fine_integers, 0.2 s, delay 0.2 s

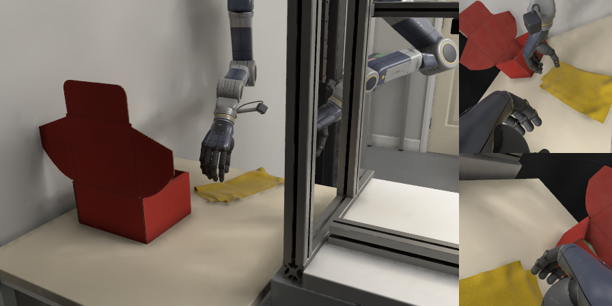R 446 -70 64, 4 -3 -100, 96 26 3, 50, tips 15 15 125, 21 80 125, 4 81 125, -12 80 122, -28 82 109. L 331 135 120, 8 -7 -99, -73 68 -11, 34, tips 15 -23 124, 21 -71 125, 4 -71 125, -13 -72 122, -28 -74 109. Base. Camera 1452 559 549, -81 -49 -34, -51 86 -3
44602,-6981,6379,18801,24608,30,5023,1518,1534,12452,2094,7995,12543,398,8119,12539,-1235,7974,12183,-2752,8196,10902,33129,13471,12039,-12365,28313,-1575,3352,1469,-2271,12435,2133,-7111,12538,387,-7135,12531,-1268,-7170,12192,-2797,-7362,10933,0,0,0

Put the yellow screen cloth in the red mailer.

42606,-6405,6204,21624,22223,15,4792,1483,1716,12427,2092,7839,12544,398,8026,12538,-1235,7774,12183,-2752,7996,10902,33613,14838,12838,-11988,28725,-954,3603,1471,-2101,12435,2134,-7230,12538,387,-7253,12532,-1268,-7289,12193,-2798,-7480,10933,-19,5,1
